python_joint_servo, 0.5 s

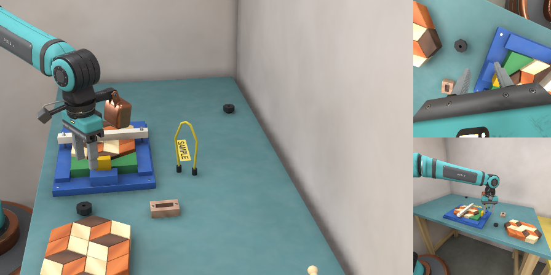R joints 62 1 101 1 79 -79, 342 -532 107, 1 0 -100, -28 96 0, 52. Base. Camera 111 -1746 757, 37 82 -44, 91 -41 0
arm.servo_j([1.088, 0.010, 1.755, 0.009, 1.371, -1.375])
arm.gripper.move(0.052)
base.move(0.000, 0.000, 0.000)

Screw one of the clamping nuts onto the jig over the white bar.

arm.servo_j([1.173, 0.097, 1.746, 0.005, 1.291, -1.639])
base.move(0.000, 0.000, -0.001)
